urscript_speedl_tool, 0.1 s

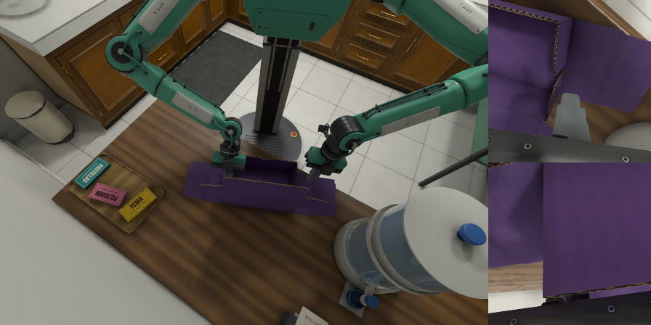R -40 768 302, -7 74 -67, 99 0 -11, 3. L 241 689 299, -22 95 -23, 97 20 -12, 0. Base. Camera 806, 2 89 46, 100 -3 0

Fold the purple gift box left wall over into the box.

speedl(in_tool([-0.002, 0.003, 0.001, -0.07, 0.05, 0.06]), a=5) # right
rq_move(255) # right
speedl(in_tool([-0.105, 0.205, -0.014, 0.59, -0.25, -0.15]), a=5) # left
rq_move(255) # left
set_base([0.000, 0.000, 0.00])
